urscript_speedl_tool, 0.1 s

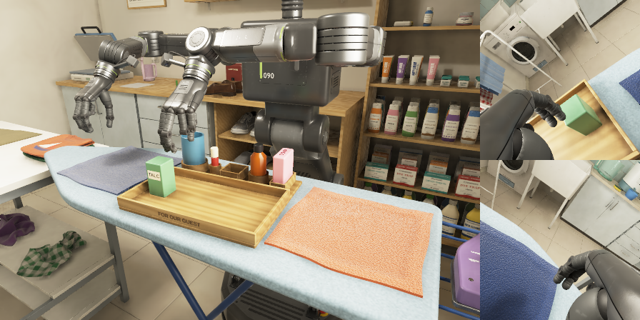R -411 247 901, 5 99 -9, -55 -5 -84, 51, tips 15 14 124, 24 79 125, 7 80 125, -10 40 66, -22 39 60. L -140 232 702, 1 100 0, 45 -1 89, 61, tips 15 -9 125, 24 -85 126, 6 -84 126, -10 -40 64, -22 -40 57. Base. Camera 1234, -1 37 93, 100 2 0

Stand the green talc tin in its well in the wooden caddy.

speedl(in_tool([0.000, 0.000, 0.000, 0.00, 0.00, 0.00]), a=5) # right
rq_move(120) # right
set_thumb([0.000, 0.000, 0.000]) # right
set_index([0.000, 0.000, 0.000]) # right
set_middle([0.000, 0.000, 0.000]) # right
set_ring([0.000, 0.000, 0.000]) # right
set_little([0.000, 0.000, 0.000]) # right
speedl(in_tool([0.048, -0.149, 0.001, 0.00, 0.00, 0.00]), a=5) # left
rq_move(91) # left
set_thumb([0.000, 0.000, 0.000]) # left
set_index([0.000, 0.000, 0.000]) # left
set_middle([0.000, 0.000, 0.000]) # left
set_ring([0.000, 0.000, 0.000]) # left
set_little([-0.003, 0.001, 0.016]) # left
set_base([0.000, 0.000, 0.00])
